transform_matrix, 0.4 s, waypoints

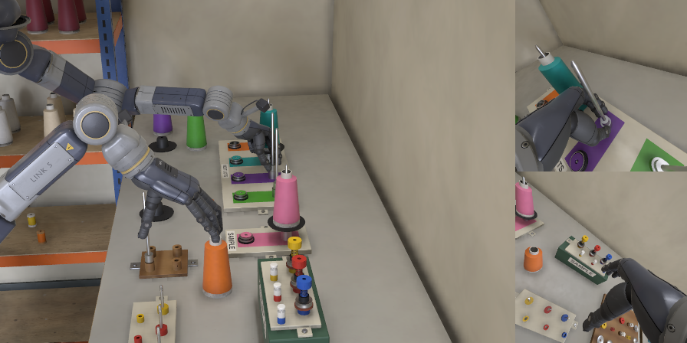R 478 -405 1087, 0 0 -100, 100 -1 0, 96, tips 15 -12 123, 21 106 124, 4 106 125, -13 107 122, -28 104 102. L 696 291 892, 31 -20 -93, -50 -86 1, 23, tips 15 -27 124, 25 -65 125, 6 -65 125, -10 -43 58, -22 -41 52. Base. Camera 530 -1515 1693, 6 91 -41, 100 -8 -1
right matrix: 0.008 1.000 -0.003 0.478 1.000 -0.008 0.003 -0.405 0.003 -0.003 -1.000 1.087; gripper: 0.096; thumb: 0.015 -0.012 0.123; index: 0.021 0.106 0.124; middle: 0.004 0.106 0.125; ring: -0.013 0.107 0.122; little: -0.028 0.104 0.102
left matrix: 0.805 -0.503 0.314 0.696 -0.463 -0.864 -0.199 0.291 0.371 0.015 -0.929 0.892; gripper: 0.023; thumb: 0.015 -0.027 0.124; index: 0.025 -0.065 0.125; middle: 0.006 -0.065 0.125; ring: -0.010 -0.043 0.058; little: -0.022 -0.041 0.052
base: 0.000 0.000 0.000

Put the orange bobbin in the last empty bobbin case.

right matrix: 0.008 1.000 -0.002 0.478 1.000 -0.008 0.003 -0.405 0.003 -0.003 -1.000 1.087
left matrix: 0.831 -0.482 0.277 0.656 -0.454 -0.876 -0.162 0.287 0.321 0.008 -0.947 0.917; gripper: 0.032; thumb: 0.015 -0.022 0.124; index: 0.024 -0.071 0.125; middle: 0.006 -0.071 0.125; ring: -0.010 -0.039 0.064; little: -0.021 -0.040 0.056
